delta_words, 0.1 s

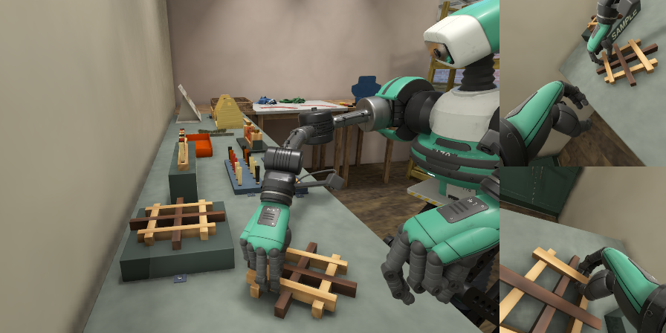R 39 367 455, 2 100 -2, -40 -1 -91, 12, tips 15 33 124, 24 60 125, 6 59 125, -10 42 56, -22 42 51. L 212 266 309, 0 100 0, 99 0 -15, 27, tips 15 -26 124, 24 -68 125, 6 -68 125, -10 -40 66, -21 -39 60. Base. Camera 396, 0 31 95, 100 1 0

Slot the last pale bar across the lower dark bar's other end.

R down 6 tipaway 0 close 12t501513496i499494498m500494497r500500500l500500500 L right 0 open 1t500500500i500501500m500500500r500500500l500500500 B500500500
